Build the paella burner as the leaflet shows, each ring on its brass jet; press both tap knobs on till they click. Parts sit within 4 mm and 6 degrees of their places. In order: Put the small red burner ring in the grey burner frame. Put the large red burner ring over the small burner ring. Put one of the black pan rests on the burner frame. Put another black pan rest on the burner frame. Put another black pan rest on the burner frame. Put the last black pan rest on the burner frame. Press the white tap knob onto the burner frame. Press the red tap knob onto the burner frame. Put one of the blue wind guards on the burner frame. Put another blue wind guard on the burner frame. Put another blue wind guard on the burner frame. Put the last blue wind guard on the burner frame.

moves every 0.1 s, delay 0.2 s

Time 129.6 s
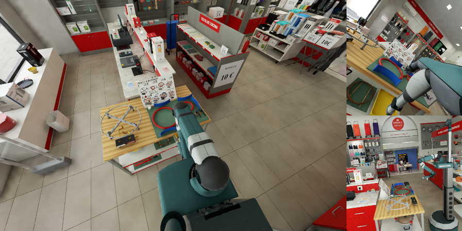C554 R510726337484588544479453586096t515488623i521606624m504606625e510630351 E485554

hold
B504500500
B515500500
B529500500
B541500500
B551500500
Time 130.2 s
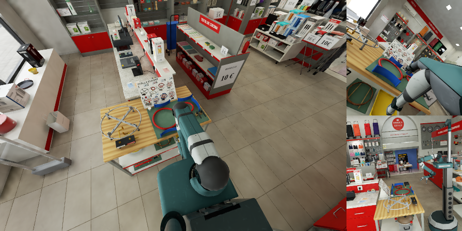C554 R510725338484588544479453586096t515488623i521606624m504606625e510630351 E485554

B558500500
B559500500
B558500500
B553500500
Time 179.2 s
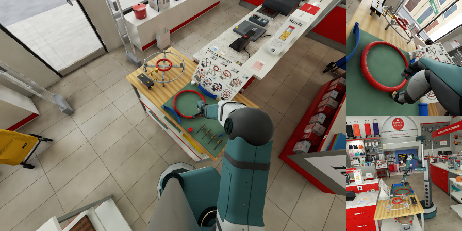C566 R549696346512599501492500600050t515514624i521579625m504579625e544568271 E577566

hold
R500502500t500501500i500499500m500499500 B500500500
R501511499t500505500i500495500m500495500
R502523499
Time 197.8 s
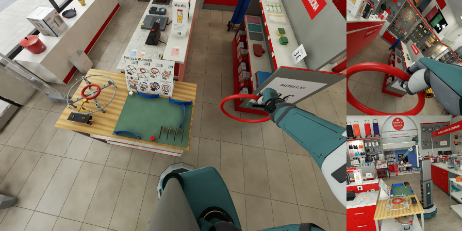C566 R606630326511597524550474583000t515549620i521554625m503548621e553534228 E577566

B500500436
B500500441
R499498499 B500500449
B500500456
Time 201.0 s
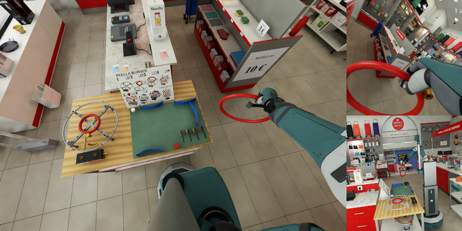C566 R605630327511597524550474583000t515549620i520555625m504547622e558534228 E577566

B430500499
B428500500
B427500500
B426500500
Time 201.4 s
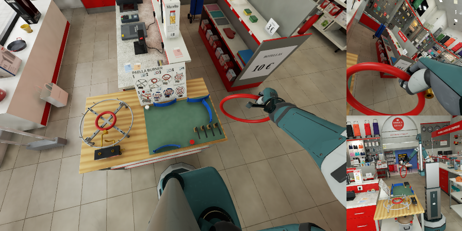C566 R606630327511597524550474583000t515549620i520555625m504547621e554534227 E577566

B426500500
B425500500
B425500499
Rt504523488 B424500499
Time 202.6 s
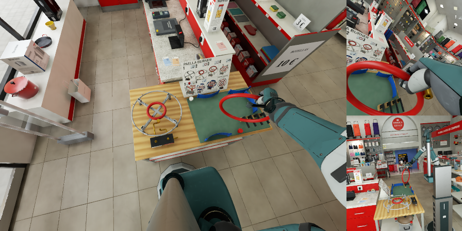C566 R606630327511597524550474583000t516549620i520555625m506548622e558534228 E577566

Rm500494496 B431500499
B432500499
B434500500
Rt502523487 B435500500
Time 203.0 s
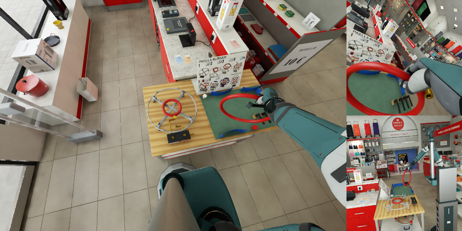C566 R606630326511597524550474583000t516549620i520555625m505548621e558534228 E577566

B438500500
B440500499
B442500499
B445500500
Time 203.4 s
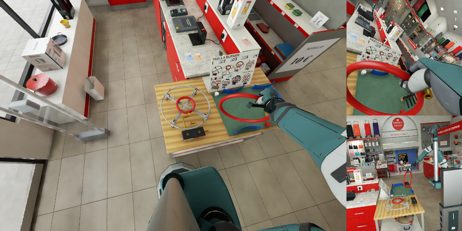C566 R606630326511596524550474583000t516549620i520555625m506548621e558534228 E577566

B447500500
B450500500
Rt502522487 B453500500
B456500500
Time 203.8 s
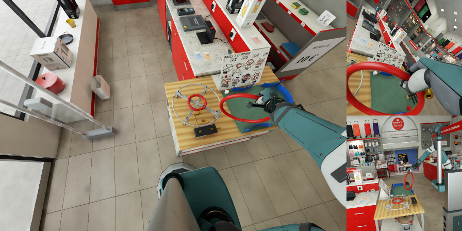C566 R606630326511597524550474583000t516549620i520555625m506548621e557534227 E577566

B459500500
B462500500
B465500500
Rm499493496 B468500499
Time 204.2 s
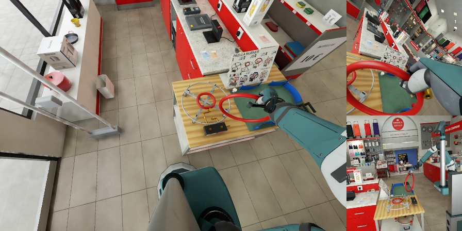C566 R606630327511596524550474583000t516549620i520555625m506548621e557534227 E577566

B472500499
Rt502522488 B476500500
Rm501493496 B479500500
B483500500
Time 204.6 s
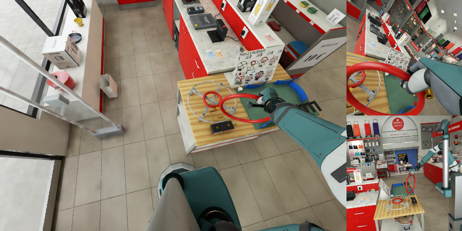C566 R606630327511596524550474583000t514549620i520555625m504547621e556534227 E577566

B486500500
Rt503522488m502493496 B490500500
B494500500
hold
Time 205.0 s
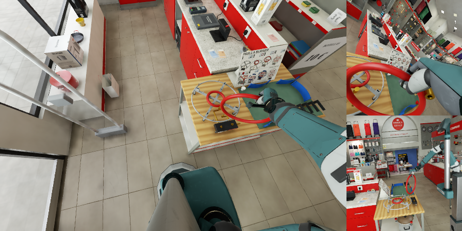C566 R606630327511596524550474583000t514549620i520555625m503547621e555534227 E577566

B499500503
B500500509
B500500516
B500500523
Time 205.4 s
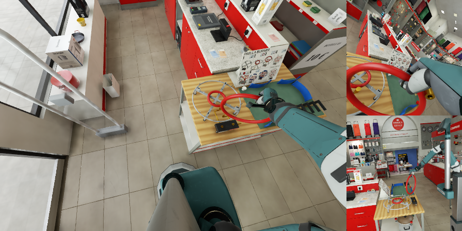C566 R605630327511597524550474583000t514549620i520555625m503547621e554534227 E577566

R499498500m502492495 B500500530
B500500537
B500500542
Rt501522488m500493496 B500500547
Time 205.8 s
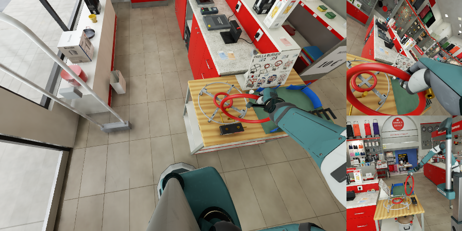C566 R605630327511597524550474583000t515549620i520555625m505547621e555534226 E577566

R499498499m499494496 B500500553
B500500559
R499498500500499499500 B500500563
R499498500m501492495 B500500567
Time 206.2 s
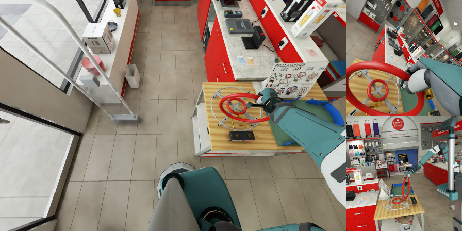C566 R605630327511597524550474583000t515549620i520555625m504547621e555534226 E577566

R499498499500500500500m502492495 B500500571
Rm501493496 B500500574
Rm499494497 B500500578
B500500580
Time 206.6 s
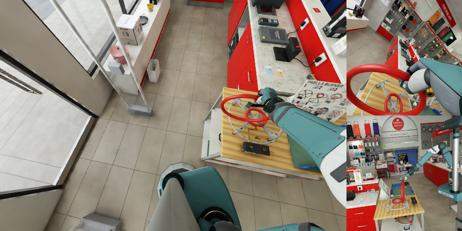C566 R605630327511597524549474583000t515549620i520555625m505547621e555534226 E577566

Rm501493496 B500500581
Rm502492495 B500500583
B500500584
Rt502521488 B500500585
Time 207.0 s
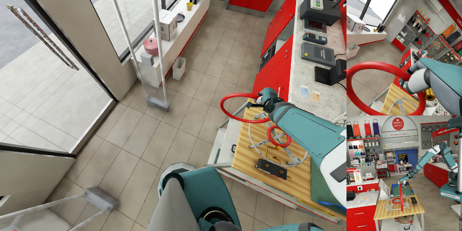C566 R605630327511597524549474583000t514550620i520555625m503546621e555534226 E577566

R499498500 B500500584
B500500582
B500500581
B500500579
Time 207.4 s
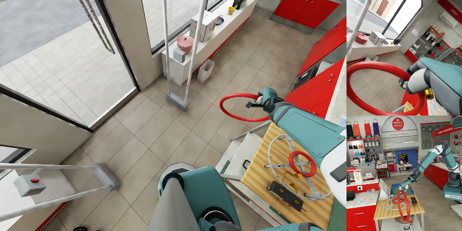C566 R605630327511597524549474583000t514549620i520555625m504546621e555534226 E577566

B500500576
B500500573
B500500569
B500500564
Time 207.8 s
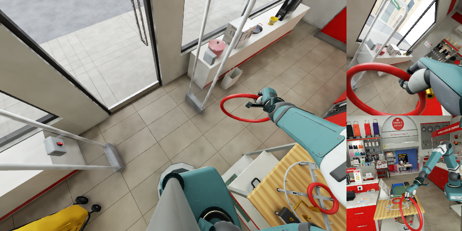C566 R605630327511597524549474583000t514550620i520555625m504546621e555534226 E577566

R500498499 B500500561
B500500556
B500500550
B500500544
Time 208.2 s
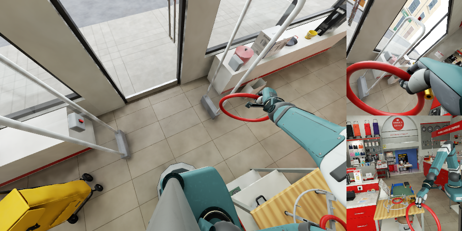C566 R605630327511597524549474583000t514550620i520555625m504546621e555534226 E577566

R501498498 B500500538
Rt501521489 B500500532
B500500526
B500500519
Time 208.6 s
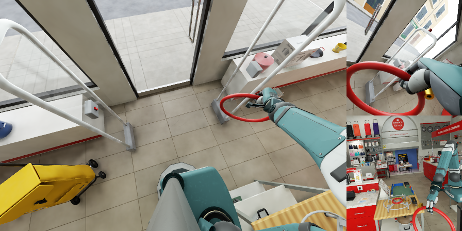C566 R605630327511597524549474583000t514550620i520555625m504546621e555534227 E577566

Rt501521488 B500500512
R501498499 B501500505
B508500501
B520500500
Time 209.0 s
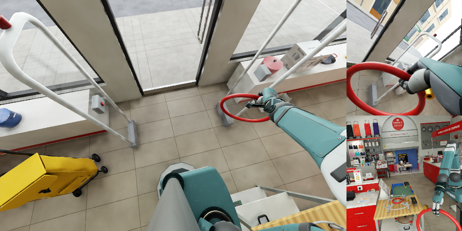C566 R605630327511597524549474583000t514549620i520555625m504546621e554534227 E577566

B530500500
B530500500
B519500500
hold
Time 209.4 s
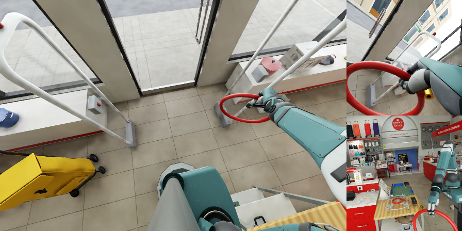C566 R606630327511597524549474583000t514550620i520555625m504546621e552534226 E577566

hold
hold
hold
hold
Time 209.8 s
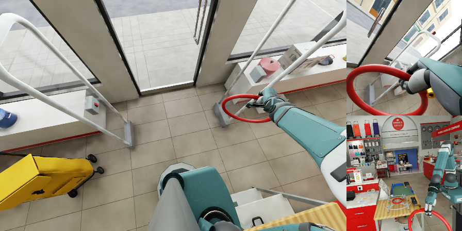C566 R606630327511596524549474583000t514550620i520555625m504546621e555534227 E577566

Rt500521489
hold
hold
R501498499t500521488
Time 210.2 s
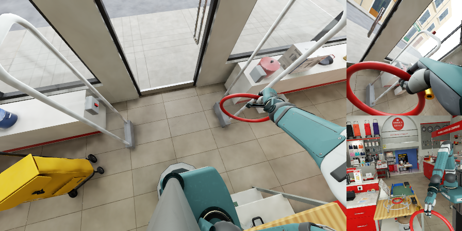C566 R606630327511597524549474583000t514549620i520555625m504546621e555534227 E577566

hold
B500500498
B500500491
B500500482
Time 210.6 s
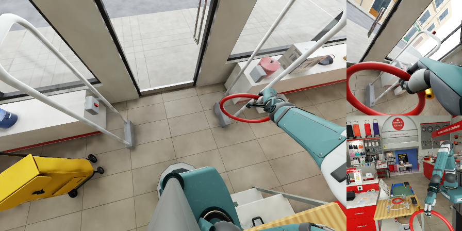C566 R606630327511597524549474583000t514550620i520555625m504546621e554534227 E577566

B500500473
R501499498 B500500464
B500500456
R501498499 B500500449
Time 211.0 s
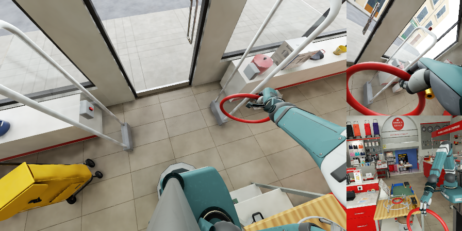C566 R606630327511597524549474583000t514550620i520555625m504546621e554534227 E577566

R501498499500500500500 B500500443
B500500437
B500500431
B500500427
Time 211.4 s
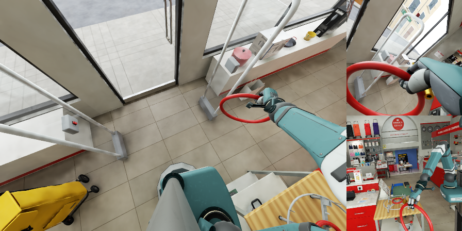C566 R606630326511597523549474583000t514550620i520555625m504546621e554534228 E577566

R501498498 B500500424
B500500421
B500500419
B500500418
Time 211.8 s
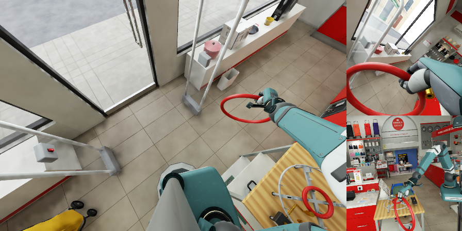C566 R606630326511597523549474583000t514550620i520555625m504546621e553534228 E577566

B500500419
B500500421
B500500424
B500500427
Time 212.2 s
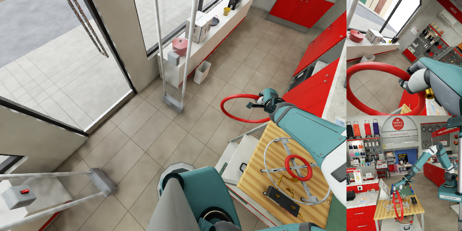C566 R606630326511597523549474583000t514550620i520555625m504546621e553534228 E577566

Rm501492495 B500500430
B500500436
B500500441
R499497499 B500500448
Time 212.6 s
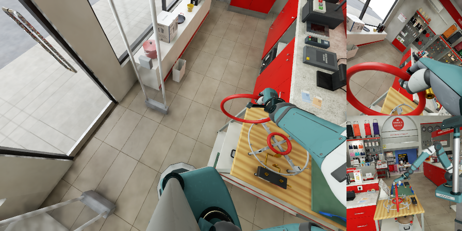C566 R606630326511597523549474583000t514550620i520555625m504546621e554534227 E577566

Rm501493495 B500500455
R499498500t499521488 B500500464
Rm501492495 B500500472
Rm502490494 B500500480
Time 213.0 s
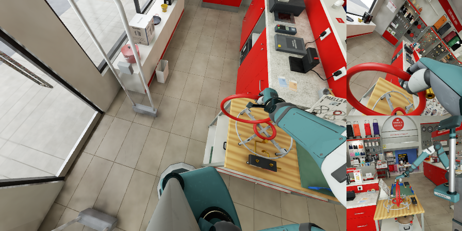C566 R606630326511597523549474583000t513550620i520555625m503546620e554534227 E577566

B500500489
R499498499m500493496
hold
Rm499495497
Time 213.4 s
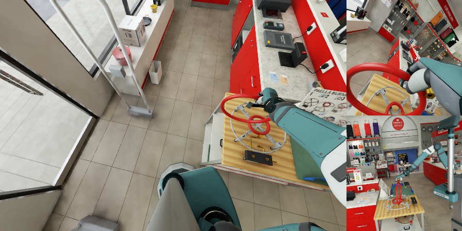C566 R606630327511597524549474583000t515550620i520555625m505546621e554534227 E577566

Rt501524486i499477489m498497499
Rt500523487m499497498
Rm501495497
Rt501522487
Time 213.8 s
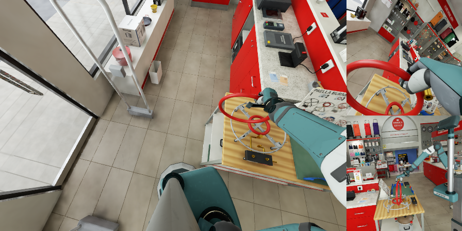C566 R606630327511597524549474583000t515550620i520555625m505546621e554534227 E577566

Rm500495498
Rm499496498
hold
R504499501
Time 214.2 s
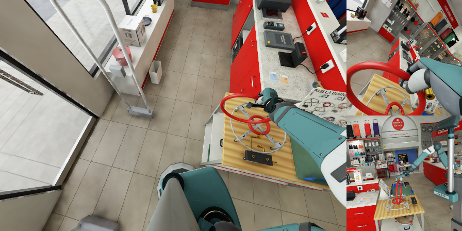C566 R606630327511597523549474583000t516549620i520555625m506546621e554534227 E577566

R513501506500501500500m500495497
R524503511500502500500
R532504514500503499500
R536505514500504499500t501522488
